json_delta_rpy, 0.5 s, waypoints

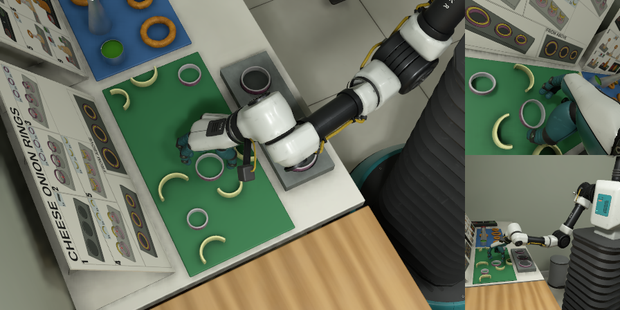R 523 -348 845, 0 0 -100, 60 -80 0, 68, tips 15 6 124, 24 88 125, 6 88 125, -10 40 66, -21 39 59. Base. Camera 863 93 2065, -28 -31 -91, -75 66 1

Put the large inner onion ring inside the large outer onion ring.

{"arm": {"position": {"x": -1.0, "y": -0.2, "z": -12.3}, "thumb": {"thumb_x": 0.0, "thumb_y": -0.3, "thumb_z": 0.0}, "index": {"index_x": -0.1, "index_y": -0.3, "index_z": 0.0}, "middle": {"middle_x": 0.0, "middle_y": 0.2, "middle_z": 0.0}, "ring": {"ring_x": 0.0, "ring_y": 0.2, "ring_z": -0.4}, "little": {"little_x": 0.1, "little_y": 0.2, "little_z": 0.1}}, "base": {"forward": 0.1, "left": 0.1, "turn_left": 0.0}}
